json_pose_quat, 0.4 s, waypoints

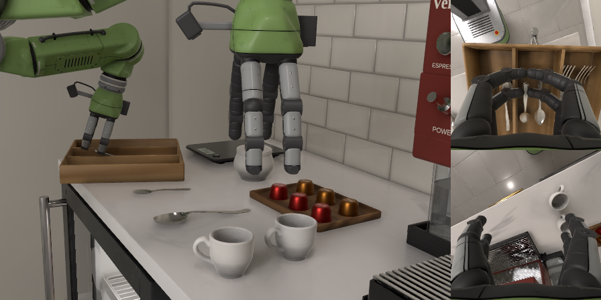R 526 -399 212, 0 0 -100, 39 92 0, 126, tips 18 -74 147, 18 74 147, -18 74 147, -18 -74 147. L 529 299 42, -28 10 -96, 35 94 0, 0, tips 18 8 130, 18 -5 130, -18 -10 131, -18 10 131. Camera 219 -867 340, 48 85 -24, 87 -48 2
{"right": {"position": [0.526, -0.399, 0.212], "rotation": [0.001, 0.200, 0.980, 0.000], "gripper": 0.126, "thumb": [0.018, -0.074, 0.147], "index": [0.018, 0.074, 0.147], "middle": [-0.018, 0.074, 0.147], "ring": [-0.018, -0.074, 0.147]}, "left": {"position": [0.529, 0.299, 0.042], "rotation": [0.147, -0.175, -0.973, -0.026], "gripper": 0.000, "thumb": [0.018, 0.008, 0.130], "index": [0.018, -0.005, 0.130], "middle": [-0.018, -0.010, 0.131], "ring": [-0.018, 0.010, 0.131]}}

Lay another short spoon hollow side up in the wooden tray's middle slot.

{"right": {"position": [0.525, -0.399, 0.212]}, "left": {"gripper": 0.016, "thumb": [0.018, 0.016, 0.131], "index": [0.018, -0.015, 0.131], "middle": [-0.018, -0.015, 0.131], "ring": [-0.018, 0.015, 0.130]}}
